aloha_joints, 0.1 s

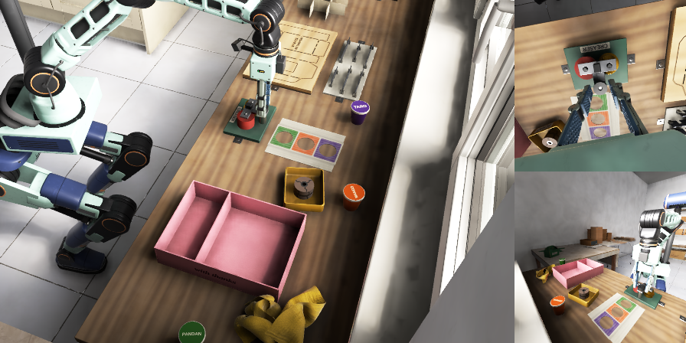R joints -20 48 -49 58 34 87 170, 640 -29 799, -1 1 -100, 17 98 1, 39. Torso joints 72. Base. Camera 672 -1063 1732, -3 65 -76, 100 6 2
[-0.342, 0.839, -0.849, 1.007, 0.598, 1.520, 2.969, 0.29, 0.072, 0.000, 0.000, 0.000]

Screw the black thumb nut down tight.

[-0.328, 0.817, -0.812, 1.000, 0.565, 1.518, 2.776, 0.29, 0.072, 0.000, 0.000, 0.000]
